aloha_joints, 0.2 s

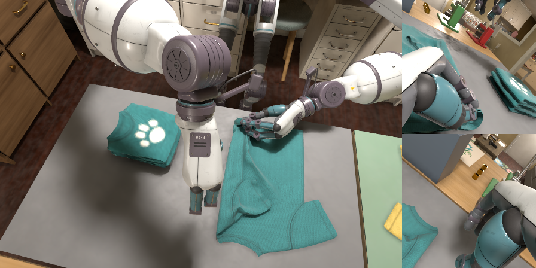R joints 134 31 -87 89 -112 74 -128, 891 -39 191, 0 -1 -100, 99 16 0, 46, tips 21 25 153, 30 91 155, 6 91 154. L joints 90 67 -78 129 14 -12 127, 621 47 37, -2 -93 -38, -100 5 -8, 0, tips 20 -49 153, 30 -63 155, 4 -60 154. Torso joints 279. Base. Camera 1061 -14 694, -49 -10 -87, -19 98 0
[1.576, 1.168, -1.359, 2.258, 0.241, -0.210, 2.211, 0.00, 0.020, -0.049, 0.153, 0.030, -0.063, 0.155, 0.004, -0.060, 0.154, 2.347, 0.548, -1.513, 1.559, -1.949, 1.294, -2.242, 0.38, 0.021, 0.025, 0.153, 0.030, 0.091, 0.155, 0.006, 0.091, 0.154, 0.279, 0.000, 0.000, 0.000]

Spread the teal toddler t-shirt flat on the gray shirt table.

[1.564, 1.170, -1.350, 2.256, 0.236, -0.202, 2.214, 0.00, 0.026, -0.085, 0.137, 0.028, -0.038, 0.143, 0.007, -0.049, 0.148, 2.347, 0.548, -1.513, 1.558, -1.949, 1.294, -2.242, 0.39, 0.022, 0.025, 0.153, 0.030, 0.091, 0.155, 0.006, 0.091, 0.154, 0.279, 0.000, 0.000, 0.000]
